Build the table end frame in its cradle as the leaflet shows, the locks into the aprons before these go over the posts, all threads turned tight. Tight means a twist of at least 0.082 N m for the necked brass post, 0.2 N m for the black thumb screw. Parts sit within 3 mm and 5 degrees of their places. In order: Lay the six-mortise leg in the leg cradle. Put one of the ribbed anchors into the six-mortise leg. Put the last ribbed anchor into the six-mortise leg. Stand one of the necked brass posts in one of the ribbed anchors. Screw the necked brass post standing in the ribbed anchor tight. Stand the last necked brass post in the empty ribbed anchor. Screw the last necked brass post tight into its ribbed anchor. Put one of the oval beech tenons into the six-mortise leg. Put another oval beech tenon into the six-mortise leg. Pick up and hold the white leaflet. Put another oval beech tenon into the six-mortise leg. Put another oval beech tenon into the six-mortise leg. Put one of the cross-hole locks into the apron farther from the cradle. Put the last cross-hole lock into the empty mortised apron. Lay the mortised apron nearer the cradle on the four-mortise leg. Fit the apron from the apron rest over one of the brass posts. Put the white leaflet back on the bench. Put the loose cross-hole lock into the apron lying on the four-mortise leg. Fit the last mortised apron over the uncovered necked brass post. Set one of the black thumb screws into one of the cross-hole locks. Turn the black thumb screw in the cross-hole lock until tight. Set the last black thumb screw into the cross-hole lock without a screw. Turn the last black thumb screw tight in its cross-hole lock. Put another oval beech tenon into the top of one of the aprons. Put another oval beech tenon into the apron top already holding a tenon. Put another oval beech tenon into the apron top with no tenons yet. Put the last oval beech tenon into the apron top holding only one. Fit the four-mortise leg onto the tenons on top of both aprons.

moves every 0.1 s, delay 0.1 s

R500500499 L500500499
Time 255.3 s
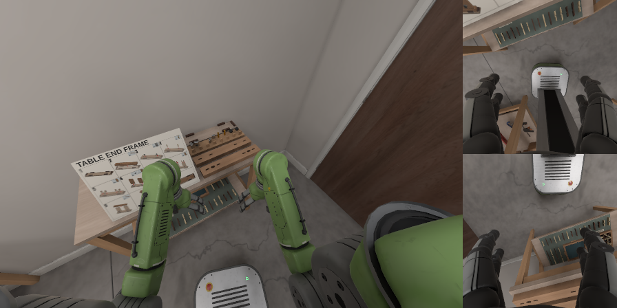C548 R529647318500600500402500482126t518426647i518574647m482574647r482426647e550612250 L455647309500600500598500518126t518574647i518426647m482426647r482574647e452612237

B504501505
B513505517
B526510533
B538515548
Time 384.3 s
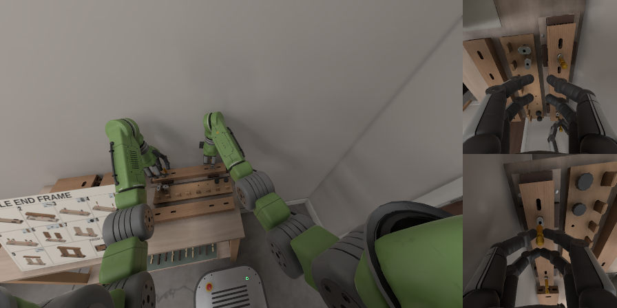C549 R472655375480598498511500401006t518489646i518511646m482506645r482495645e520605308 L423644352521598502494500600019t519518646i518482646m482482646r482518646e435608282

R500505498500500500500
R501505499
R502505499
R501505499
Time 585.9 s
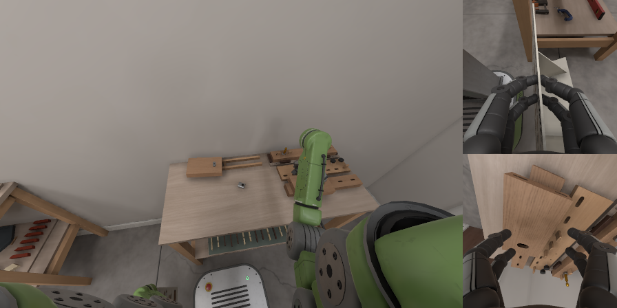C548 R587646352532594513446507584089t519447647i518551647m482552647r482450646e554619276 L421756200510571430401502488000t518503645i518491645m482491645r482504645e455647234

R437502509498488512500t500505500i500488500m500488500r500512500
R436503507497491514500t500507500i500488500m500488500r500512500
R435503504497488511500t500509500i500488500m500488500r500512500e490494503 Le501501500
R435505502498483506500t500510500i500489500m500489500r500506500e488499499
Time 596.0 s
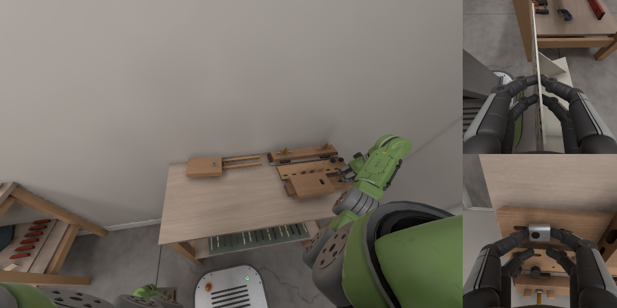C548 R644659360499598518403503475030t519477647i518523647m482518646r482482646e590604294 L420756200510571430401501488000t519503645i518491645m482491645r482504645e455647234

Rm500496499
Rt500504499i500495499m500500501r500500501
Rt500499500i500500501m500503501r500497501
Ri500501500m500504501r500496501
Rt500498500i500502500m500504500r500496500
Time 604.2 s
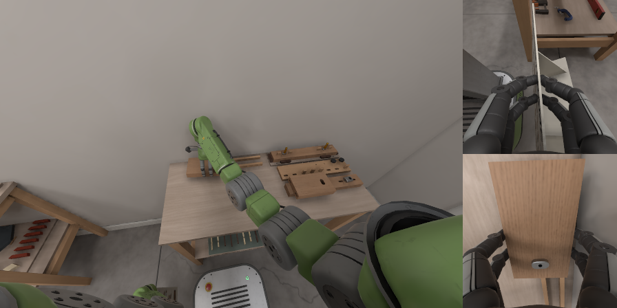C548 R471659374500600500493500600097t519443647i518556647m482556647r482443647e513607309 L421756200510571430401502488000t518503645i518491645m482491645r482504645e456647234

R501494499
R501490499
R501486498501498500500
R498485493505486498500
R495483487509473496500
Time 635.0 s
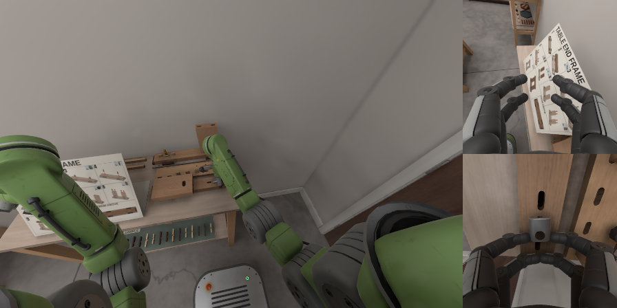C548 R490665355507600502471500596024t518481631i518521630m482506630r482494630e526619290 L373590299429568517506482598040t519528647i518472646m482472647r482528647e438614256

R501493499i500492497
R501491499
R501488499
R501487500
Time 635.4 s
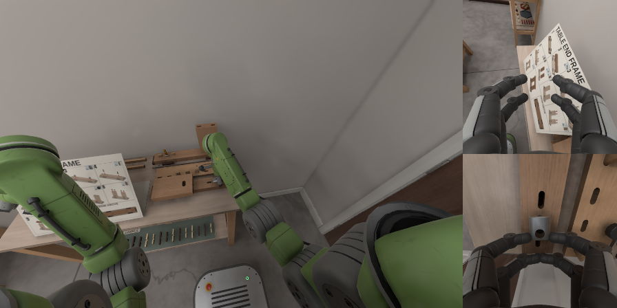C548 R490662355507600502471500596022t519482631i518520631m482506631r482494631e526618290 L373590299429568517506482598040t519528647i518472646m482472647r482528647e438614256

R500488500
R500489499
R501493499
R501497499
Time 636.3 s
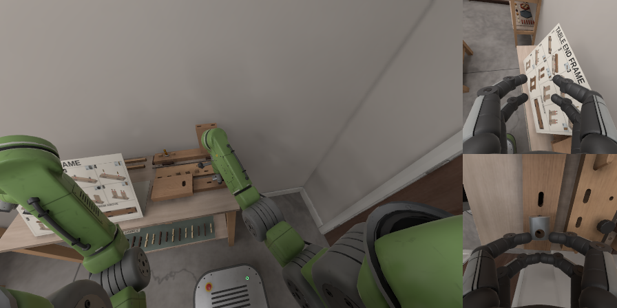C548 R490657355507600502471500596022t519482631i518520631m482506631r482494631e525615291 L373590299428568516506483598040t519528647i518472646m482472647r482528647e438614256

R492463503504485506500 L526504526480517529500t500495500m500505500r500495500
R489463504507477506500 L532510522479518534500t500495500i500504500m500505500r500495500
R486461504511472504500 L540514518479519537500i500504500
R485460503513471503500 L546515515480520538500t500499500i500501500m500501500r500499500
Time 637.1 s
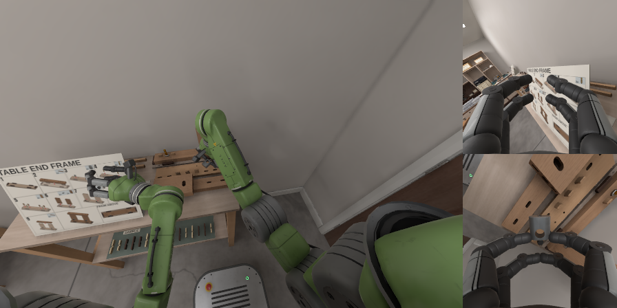C548 R479627360488596526419475553022t519482631i518520630m482506631r482494631e524607289 L404600317408499538531557576023t519519646i518480645m482481646r482519646e451636229

R492474501512474497500e501490494 L554534517491510529500i500500501
R495483500509482497500e501495496 L555530518493510528500e494505496
R498491499505490499500 L557523519493512528500e494504501
R500496499 L557518519491514528500e494503499
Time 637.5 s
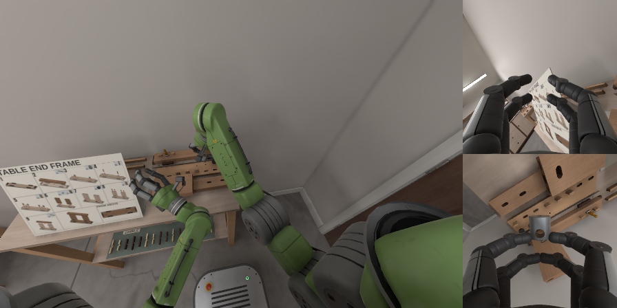C548 R475617360481592536406473520022t519482631i518520630m482506631r482494631e524603287 L427611325421470553513576564025t519520647i518479647m482480646r482520646e446639222

R501499499500500500500 L557515518486518530500e491501491
L556513517481522531500e487496482
L552512511478524530500
L547511506478525528500
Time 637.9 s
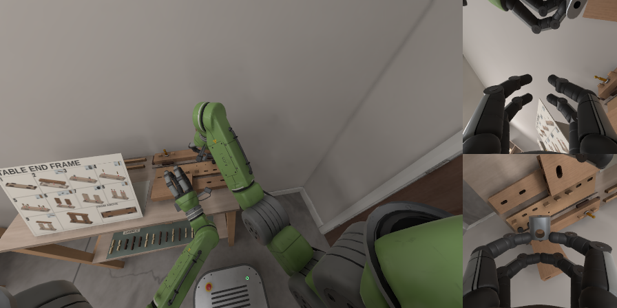C548 R475617360481591536405473518022t519482631i518520630m482506631r482494631e524603287 L451617334454458578493589544025t519520647i518480647m482480646r482520646e443639219

L537506503483521521500
L526502503489516514500
R501500499 L514500503494509507500
L505499501
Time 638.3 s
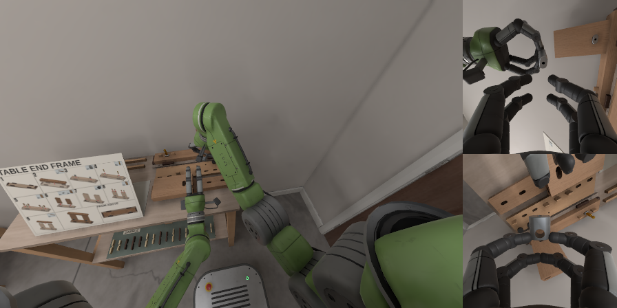C548 R475617361481591536406473518022t519482631i518520630m482506631r482494631e524603287 L466620337486468594478593528025t519520647i518480647m482480646r482520646e438635210

hold
L500499499500500501500
hold
L500499499
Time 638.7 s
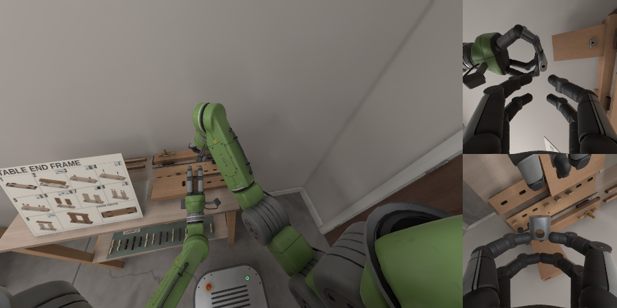C548 R475617360481591536406473518022t519482631i518520630m482506631r482494631e524604287 L466620337488470595477593527025t519520647i518480647m482480646r482520646e438634209

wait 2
L500499500
hold
L500499499
hold
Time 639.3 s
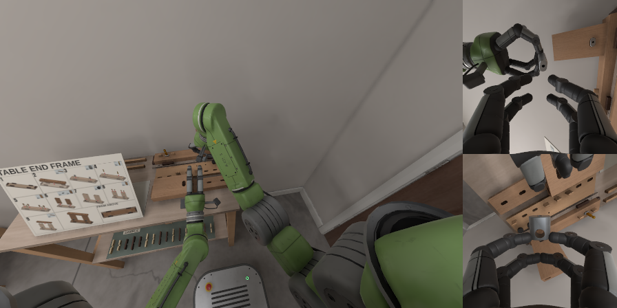C548 R475617360481591536406473518022t519482631i518520630m482506631r482494631e524604287 L466620337488470594477593527025t519520647i518480647m482480646r482520646e439634209

hold
L501500503503501499500e504510504
L502501508505502499500
L503501513507502499500
L503500516507502499500
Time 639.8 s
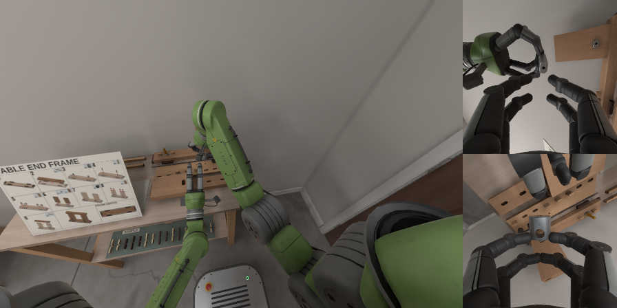C548 R475615360481591536406473518022t519482631i518520630m482506631r482494631e524602287 L466618339489465593479592532025t519520647i518480647m482480646r482520646e440635210

L505499516505502499500
L505497515
L504497511
L502497507
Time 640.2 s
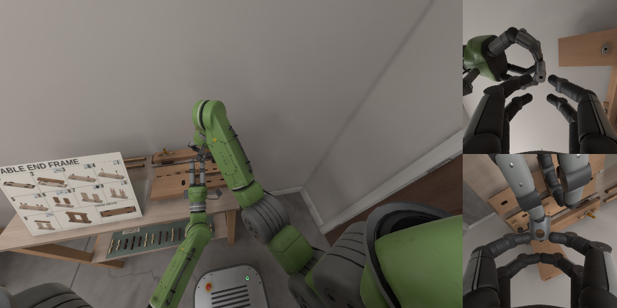C548 R475615360481591536406473519022t519482631i518520630m482506631r482494631e524602287 L468617346491460591480590538025t519520647i518480647m482480646r482520646e444639217

hold
L501499500
hold
hold
Rt500505497i500494498
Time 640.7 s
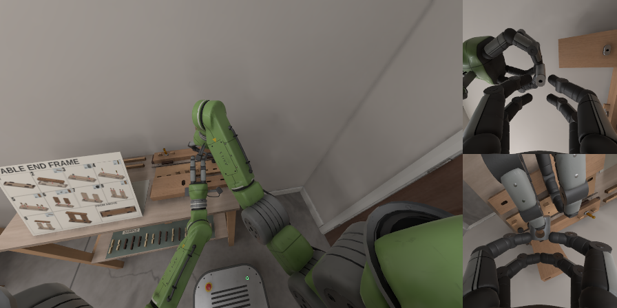C548 R475615360481591536406473518022t519482631i518520630m482506631r482494631e524602287 L468617347491460591480591538025t519520647i518480647m482480646r482520646e445639219

hold
Lt500495500i500505500m500505500r500495500
hold
Lt500495500i500505500
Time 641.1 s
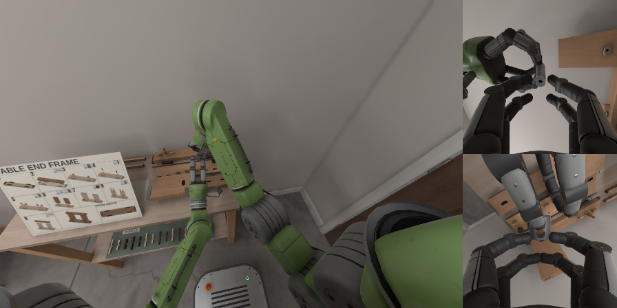C548 R475615360481591536406473518022t519482631i518520631m482506631r482494631e524602287 L468617347491460591480591538020t519518647i518481647m482482647r482518647e445639219

Lt500495500i500506500m500505500r500495500
Lt500495500i500505500m500505500r500495500
Lt500500499i500501500m500505500
Lt500501499m500505500r500495500
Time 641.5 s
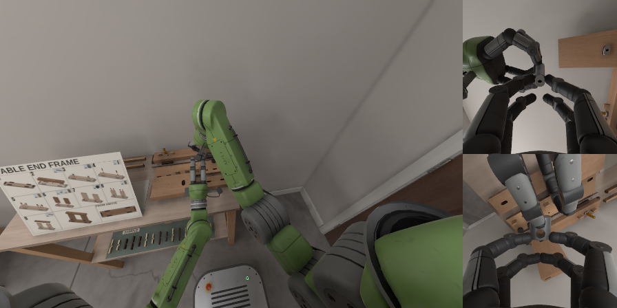C548 R475615360481591536406473518022t519482631i518520631m482506631r482494631e524602287 L468617347491460591480591538013t519514647i518485648m482487647r482513647e445639219

Lm500505500r500495500
Lm500505500r500495500
Lm500505500r500495500
Lt500494498i500510496m500508496r500493496
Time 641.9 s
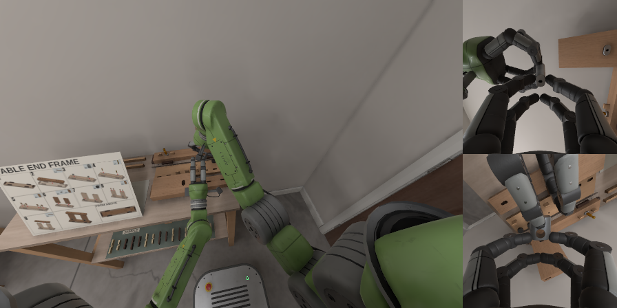C548 R475615360481591536406473518022t519482631i518520631m482506631r482494631e524602287 L468617347491460591480591538015t519516647i518485647m482493647r482508647e445639219

Lt500483493i500526488m500522487r500478487
Lt500473486i500538477m500534475r500466475
Lt500471484i500539474m500536473r500463473
Lt500471483i500539474m500536473
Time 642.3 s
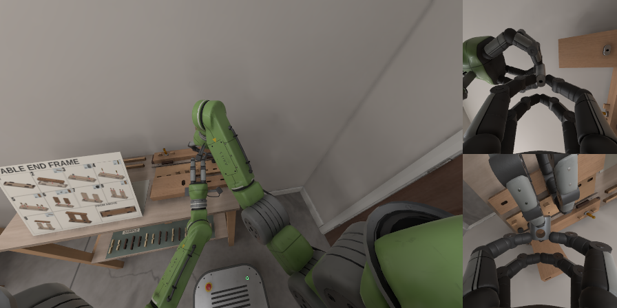C548 R475615360481591536406473518022t519482631i518520631m482506631r482494631e524602287 L468617347491460591480591538010t519514646i518488646m482496645r482505645e445639219

hold
hold
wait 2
L501500498
hold
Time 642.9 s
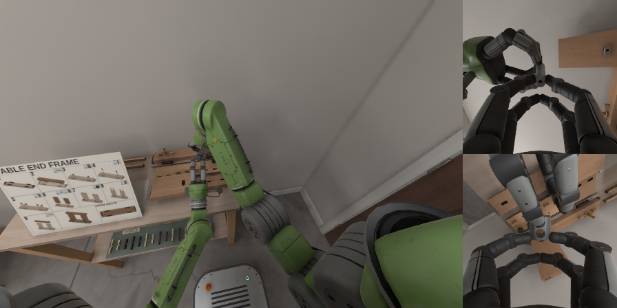C548 R475615360481591536406473518022t519482631i518520631m482506631r482494631e524602287 L468617348491460591480591538009t519513646i518488646m482496645r482505645e445639219

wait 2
Rt500502499i500496499m500496498r500504498
Rt500500499i500499500m500499500r500501500
Rt500499500i500501500m500501500r500499500
Rt500498500i500502500m500502500r500498500
Rt500498500i500503500m500502499r500498499
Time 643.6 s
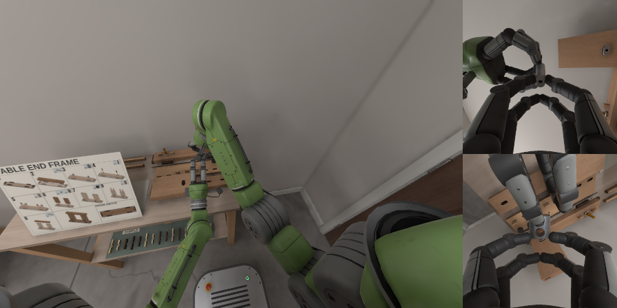C548 R475615360481591536406473518024t519481631i518521631m482507631r482493632e524602287 L468617347491460591480591537009t519513646i518488646m482496645r482505645e445639219

Rt500497500i500504500m500503500r500497500
Rt500493501i500508500m500512500r500488500
Rt500489501i500512503m500519500r500480500
Rt500493500i500508501
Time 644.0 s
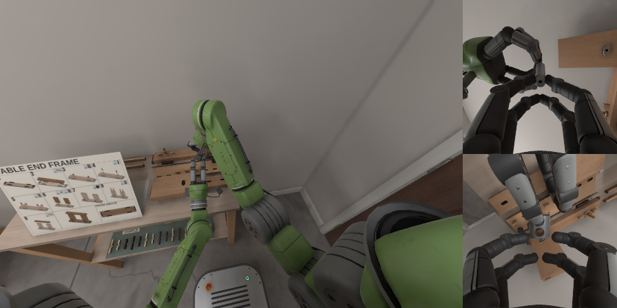C548 R475615360481591536406473519035t519476631i518527631m482514631r482487631e524602287 L468617347491460591480591537009t519513646i518488646m482496645r482505645e445639219

Rt500498500i500503499
R502497499i500498498
R503492500t500502499i500497498
R505487501t500501499i500496499
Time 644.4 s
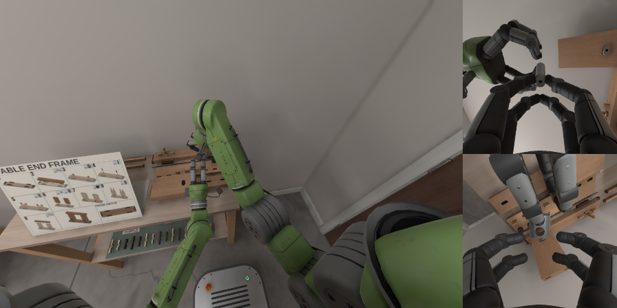C548 R476614360481591536406473518044t519471631i518531631m482527631r482472631e524602287 L468617347491460591480591538009t519513646i518488646m482496645r482505645e445639219

R506482501
R506480501i500498500
R507479501
R506482501
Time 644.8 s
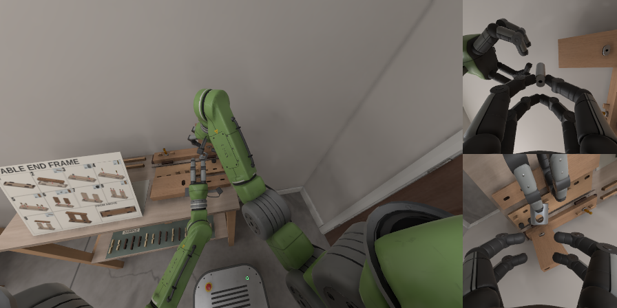C548 R478607361481591536406473518040t519472630i518528631m482528631r482472631e524598288 L468617347491460591480591538009t519513646i518488646m482496645r482505645e445639219

R505486500
R503491499
hold
hold
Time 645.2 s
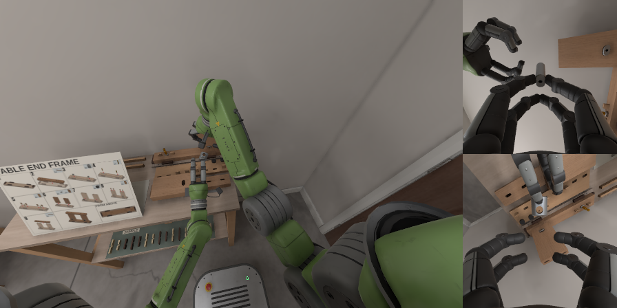C548 R479602362481591536406473518040t519472630i518528631m482528631r482472631e524594290 L468617347491460591480591538009t519513646i518488646m482496645r482505645e445639219

hold
hold
hold
R500500499
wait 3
Rt500498502i500502502m500502502r500498502
Rt500490509i500511510m500512510r500489510
Rt500474516i500528516m500529516r500472516
Rt500465514i500535514m500535514r500465514
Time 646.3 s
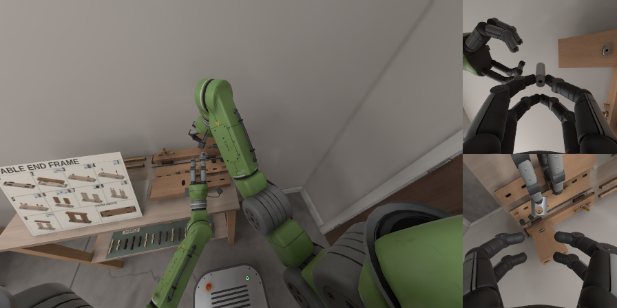C548 R479602362481591536406473519046t519469633i518531634m482531634r482469634e524594290 L468617347491460591480591538009t519513646i518488646m482496645r482505645e445639219

Rt500470508i500530507m500530507r500470507
Rt500480501i500521500m500520500r500480500
Rt500489499i500510499 Lm500535473r500465474
Lm500534473r500466474
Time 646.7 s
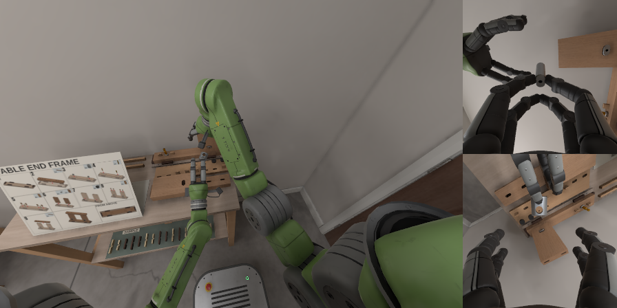C548 R479602362481591536406473519122t519432648i518569647m482569648r482431648e524594290 L468617347491460591480591538009t519513646i518488646m482496645r482505645e445639219

Rt500497499
Rm500501500r500499500 Lm500534474
R510502499498503502500t500509500i500494500m500494500r500505500 L500497500501501495500
R528506500494508505500t500513500i500488500m500488500r500511500 L498492501502502486500r500465474
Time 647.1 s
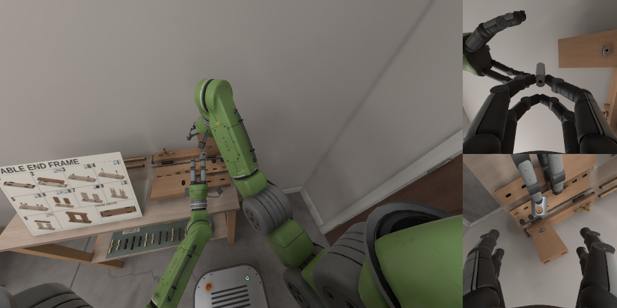C548 R479602362481591536406473519126t519426647i518574647m482574647r482427647e524594290 L468617347491460591480591538009t519513646i518488646m482496644r482505645e445639219

R545514501492513507500i500488500r500511500e522513501 L495491502504503474500e501499504
R555524501491515506500t500508499i500489499m500489499r500510499 L492494503506504463500m500535474e503503512
R559532501492515504500t500506500i500489500m500489500r500511500 L489499503508504457500
R559534500493515501500t500505500i500488500m500488500r500511500 L487502503510503454500
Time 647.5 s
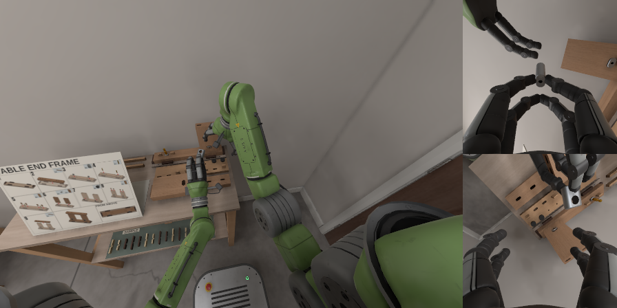C548 R494608362479593530412468536105t519439647i518560647m482561647r482439647e533599289 L466615348481460590513590543009t519513646i518488646m482496645r482505645e446639222

R558533498494514498500t500505500i500488500m500488500r500512500 L486503502511502454500
R558533497494513496500t500506500i500488500m500488500r500511500 L485505502512501454500
R558534495494513495500t500507500i500488500m500488500r500511500 L484506501513499455500
R558534493495513494500t500508500i500488500m500488500r500512500 L485507501514498455500
